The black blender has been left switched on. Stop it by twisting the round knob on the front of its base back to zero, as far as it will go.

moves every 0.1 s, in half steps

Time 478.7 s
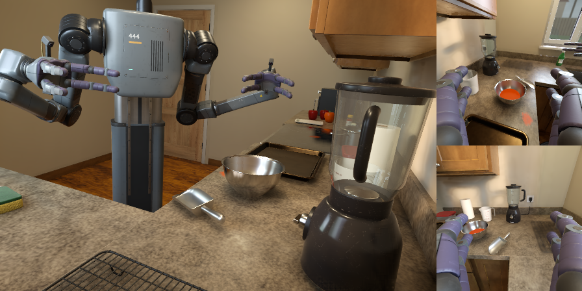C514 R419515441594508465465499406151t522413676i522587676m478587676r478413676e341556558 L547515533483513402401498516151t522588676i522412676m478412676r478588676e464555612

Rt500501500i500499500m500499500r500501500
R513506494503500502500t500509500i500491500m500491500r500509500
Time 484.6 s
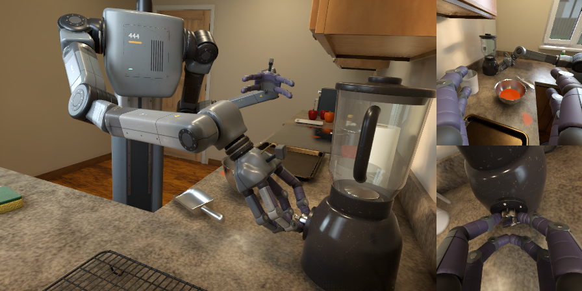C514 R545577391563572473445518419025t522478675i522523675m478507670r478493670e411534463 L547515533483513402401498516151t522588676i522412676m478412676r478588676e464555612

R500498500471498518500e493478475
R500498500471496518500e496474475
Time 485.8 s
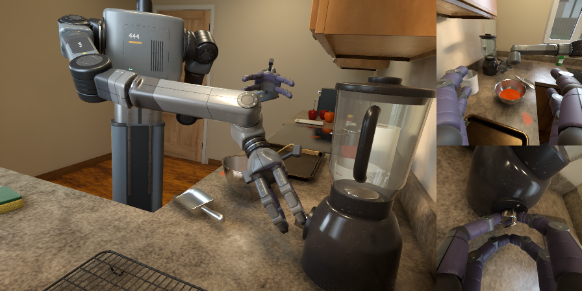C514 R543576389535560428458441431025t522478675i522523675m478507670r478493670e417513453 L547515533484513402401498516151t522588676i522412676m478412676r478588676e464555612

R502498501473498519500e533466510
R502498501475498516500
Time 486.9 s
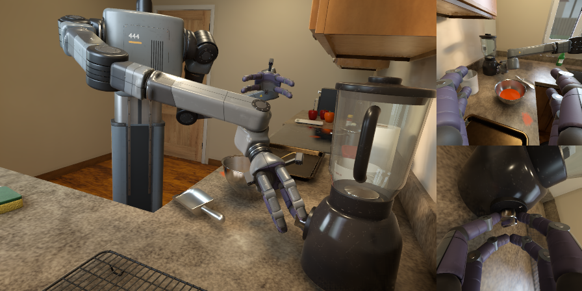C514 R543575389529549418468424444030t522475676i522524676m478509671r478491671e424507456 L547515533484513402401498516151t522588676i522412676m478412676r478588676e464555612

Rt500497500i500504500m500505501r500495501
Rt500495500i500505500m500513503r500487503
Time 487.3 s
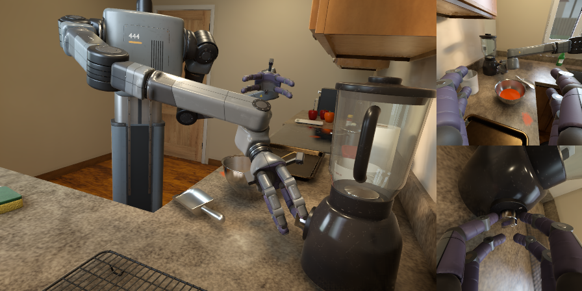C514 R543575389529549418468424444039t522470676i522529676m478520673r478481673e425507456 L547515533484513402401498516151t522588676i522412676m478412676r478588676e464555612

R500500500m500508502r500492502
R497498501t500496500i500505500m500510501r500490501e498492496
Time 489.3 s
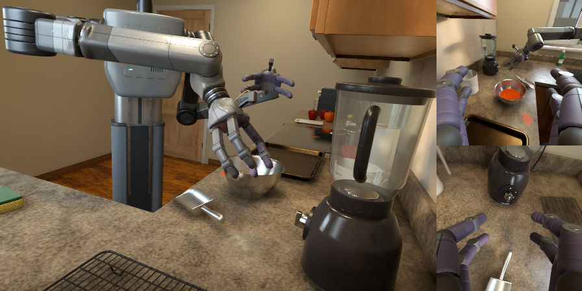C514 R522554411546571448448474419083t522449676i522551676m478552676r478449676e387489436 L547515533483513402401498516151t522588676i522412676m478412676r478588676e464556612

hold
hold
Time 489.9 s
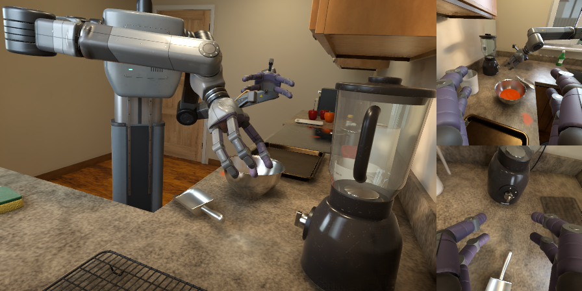C514 R522554411546571448448474419083t522449676i522551676m478552676r478449676e387489436 L547515533483513402401498516151t522588676i522412676m478412676r478588676e464556612

hold
hold
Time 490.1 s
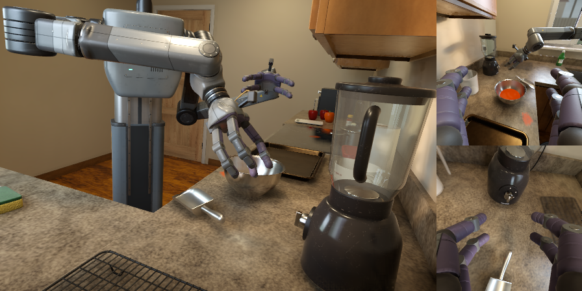C514 R522554411546571448448474419083t522449676i522551676m478552676r478449676e387489436 L547515533483513402401498516151t522588676i522412676m478412676r478588676e464556612

done
